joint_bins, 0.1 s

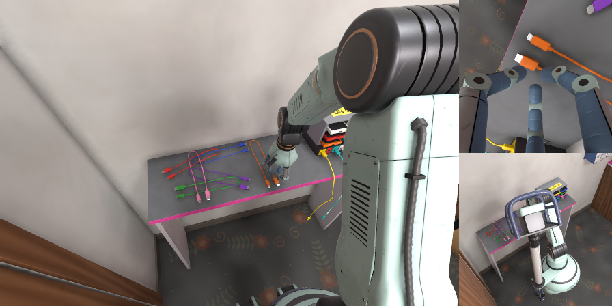R joints 12 26 114 3 33 -13, 421 -92 896, 0 0 -100, 100 -2 0, 19, tips 0 -22 147, 14 8 147, -13 7 146. Torso joints 278. Base. Head -15 50. Camera 46 191 1524, 62 -17 -77, -26 -97 0

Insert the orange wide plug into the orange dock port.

128 128 129 127 127 128 34 128 128 128 128 128 128 128 128 128 128 128 128 128 128 128
